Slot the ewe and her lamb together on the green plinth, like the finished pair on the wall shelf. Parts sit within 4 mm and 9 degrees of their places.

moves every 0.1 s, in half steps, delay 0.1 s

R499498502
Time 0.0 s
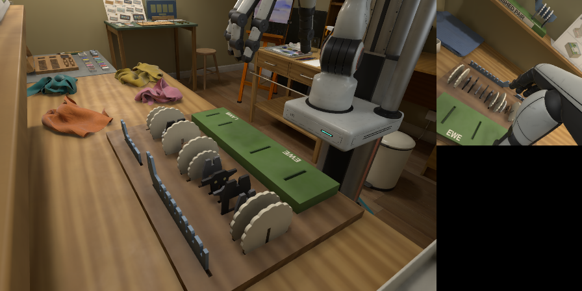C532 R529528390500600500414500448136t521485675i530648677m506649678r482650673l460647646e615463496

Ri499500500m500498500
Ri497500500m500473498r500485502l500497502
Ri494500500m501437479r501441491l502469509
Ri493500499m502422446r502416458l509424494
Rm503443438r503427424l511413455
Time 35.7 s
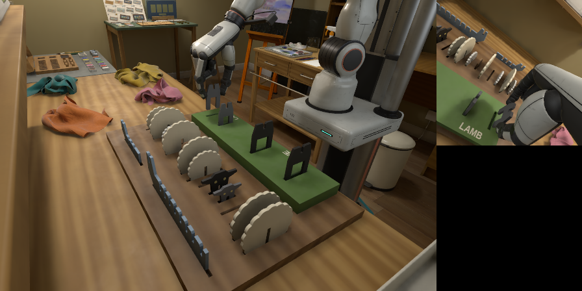C532 R496570442500600500415500448025t521534677i521597678m509564589r486560579l469559572e613462485

R500500500
hold
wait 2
Rt500519496r499501500
R500500500
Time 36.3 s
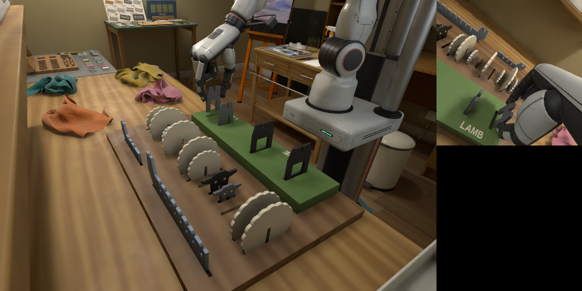C532 R496572442499600501415500448025t521534677i521597678m509564589r486560579l469559572e613462485

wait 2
R500498500
hold
R500500500
R501506498499502497500
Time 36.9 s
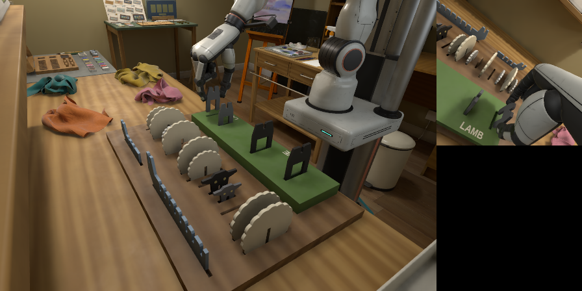C532 R496572442499600501415500448025t520534677i521597678m509564589r485561580l469559572e612462485

R504512497
R503516499499502497500
R502520501t502520495
R499522502
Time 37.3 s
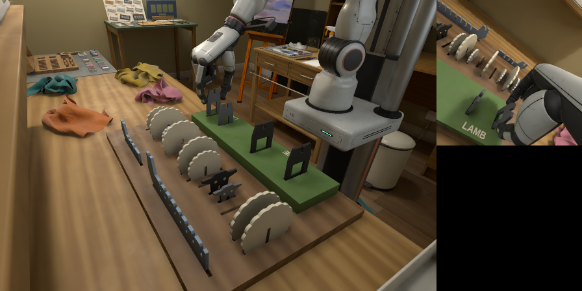C532 R497574441501600500414501449025t520534677i521597678m509564589r485561580l469559572e611462485

R499520502
R502512501
hold
hold
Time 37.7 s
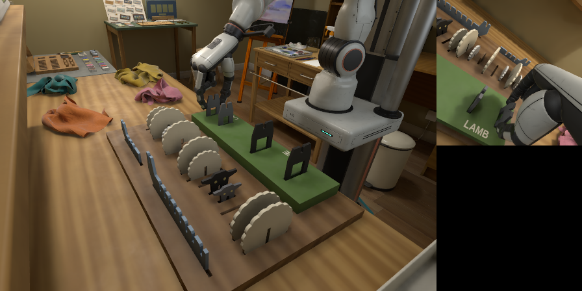C532 R497578441502600500414501449025t520534676i521598678m509564589r485561580l469559572e608462484

Rt501514497i502486497
Rt501505499i501495499
Rt500499500i500501500
Rt500499500i500501500
Rt500498500i500502500
Rt500498500i500502500
Rt500494500i500505500m500499503r500499502l500499502
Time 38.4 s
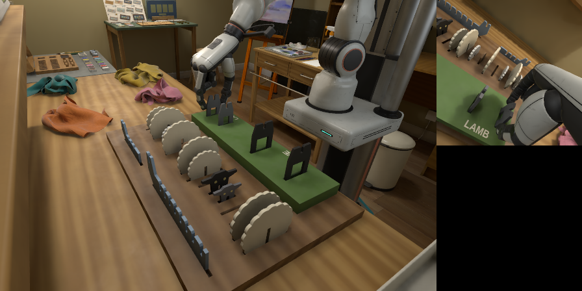C532 R497578441501600500414501449029t520532676i521600678m509564589r485561580l469559572e609462484

Rt501493500i500507500m500499508r500498506l500500504
Rm500497511r500498505l500499505
Rm500498510r500498509l502497508
Rm500500508l501498505
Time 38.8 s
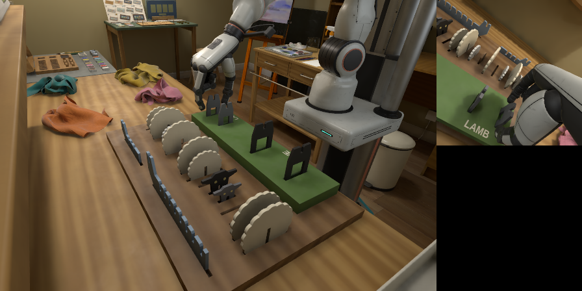C532 R497578441501600500414501449038t521526676i521607678m509562596r485559584l468559576e609462484

Rm500501505r500499507
R500496500r500500503l500500502
R500486500m500500502r500500503l501500502
R500474500
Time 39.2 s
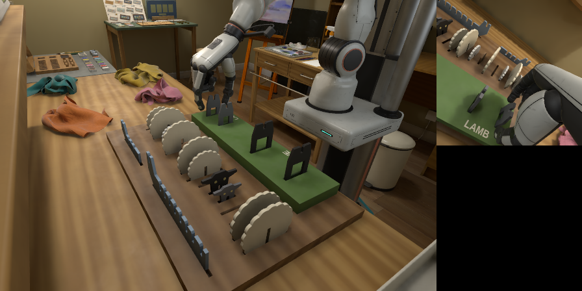C532 R497578441502600500414501449039t521525676i521608678m509562604r486557592l469556582e609462484

R502456501501498503500l501500502
R502444501l500499501
R500442500501498503500l500499501
R500454500
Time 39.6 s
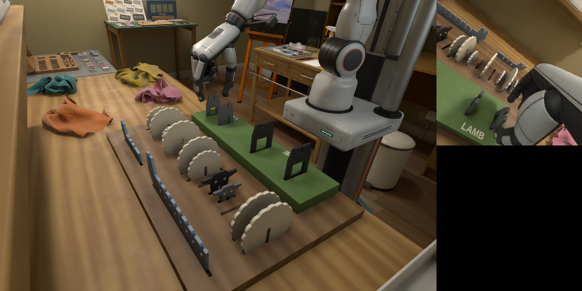C532 R497569441500600500415500448039t521525676i521608678m509562605r486557594l470556584e614462485

R502474501
hold
hold
hold
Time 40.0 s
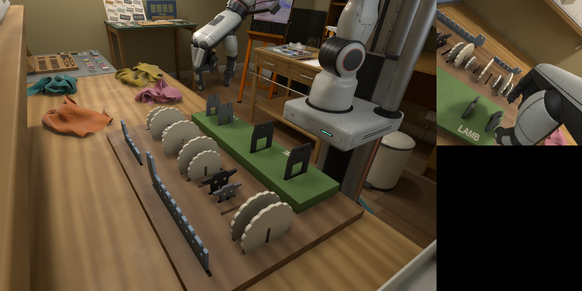C532 R497563441499600501415500448039t521525676i521608678m509562605r486557594l469555584e617463486

hold
hold
Rt500496501i501506501m499500506
Rt500484502i502514502m498505529
Rt500470501i506527502m497535560
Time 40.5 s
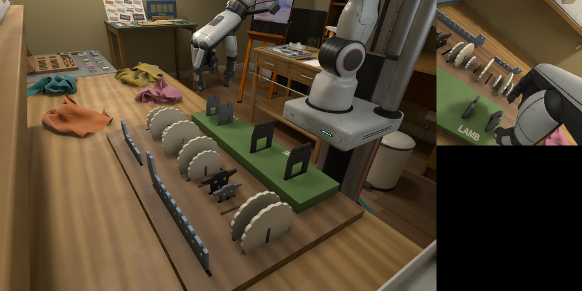C532 R497563441499600501415500448043t521523677i521611679m509561609r486557594l469555584e617462486

Rt500466498i509530499m498566562
Rt500475497i507520498m501580541
Ri507514497m502548513
Rm503527501
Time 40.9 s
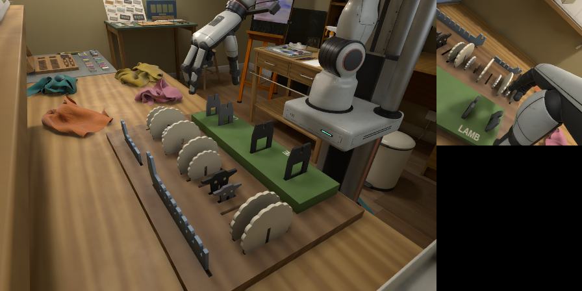C532 R497563441499600501415500448135t521485675i531644678m508639678r486557594l469555584e617462486

Rm501510500
hold
hold
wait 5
R496498489t500509502i500493501m500495500
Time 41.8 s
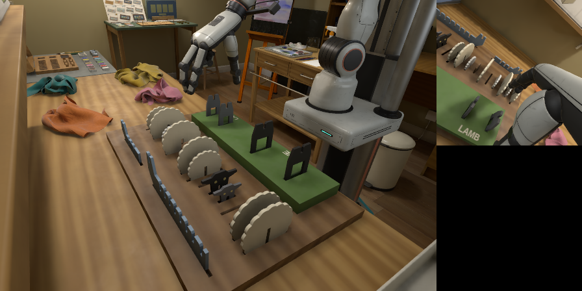C532 R497563441499600501415500448136t521485675i534649677m509649678r486557594l469555584e617462486

R495498475t500515502i500487501m500489500
R491500455t500515501i500486501m500489500
R488498436t500510500i500489500m500489500
R484498413t500508500i500489500m500489500
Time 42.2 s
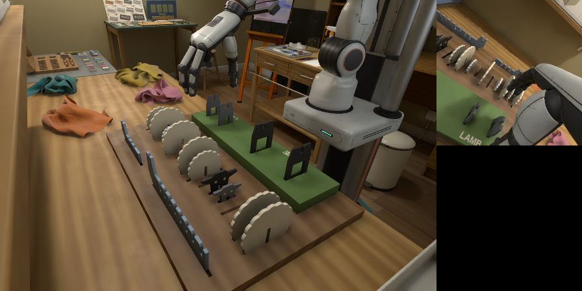C532 R495563434500600501415500448115t521500677i533635678m509639678r486557594l469555584e612462486

R483498402t500510500i500489500m500489500
R483500397t500511500i500489500m500488500
R482498394t500509500i500489500m500488500
R480500393t500509500i500489500m500488500
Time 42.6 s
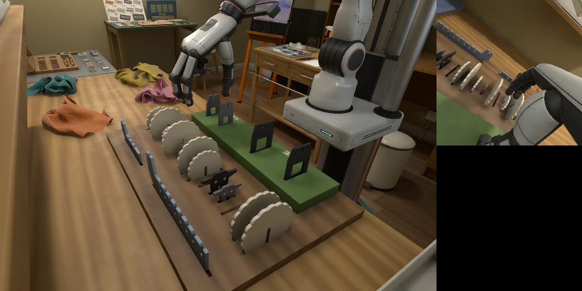C532 R492563416500600502415501448094t521510677i533623678m508626678r486557594l469555584e603462482

R481500396t500508500i500489500m500488500
R481502396t500508500i500488500m500488500
R481504396t500509500i500488500m500488500
R481506396t500509500i500487500m501487500
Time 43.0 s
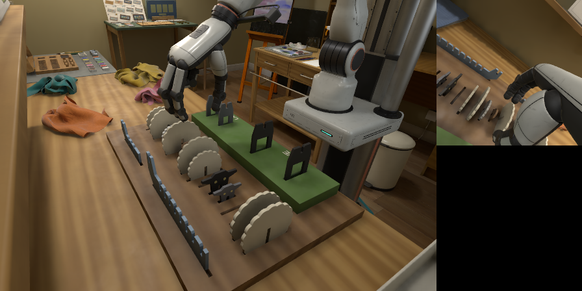C532 R487564393500600502415501448069t521520677i533609678m508611678r486557594l469555584e591464472

R482508399t500510500i500487500m501487500
R481510396t500511500i500487500m500487500
R481514396t500511500i500493500m500488500
R482520399t500512499i500495499m500494499
